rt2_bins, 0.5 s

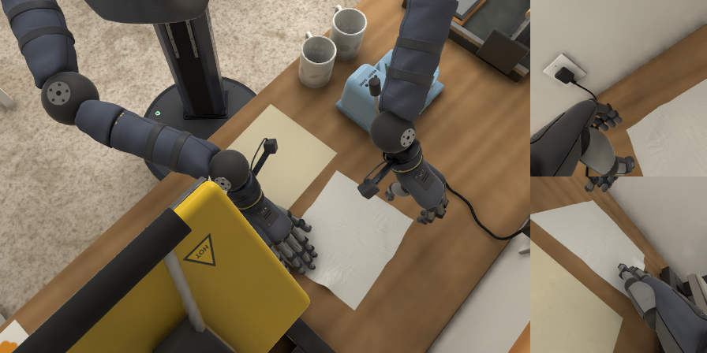R 561 249 -13, 9 -7 -99, 63 77 0, 31, tips 56 104 74, 26 144 97, 4 155 100, -18 145 97, -40 123 85. L 526 524 51, 0 0 -100, -60 -80 0, 58, tips 15 -11 125, 21 -83 126, 4 -83 126, -12 -84 121, -27 -86 109. Camera 760 238 859, -36 0 -93, 2 100 -1

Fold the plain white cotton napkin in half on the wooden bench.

0 128 128 128 128 128 128 176 128 128 128 128 128 128 129 127 130 128 128 128 128 128 128 132 126 119 128 128 125 102 128 128 128 128 128 128 128 128 128 128 128 128 128 128 128
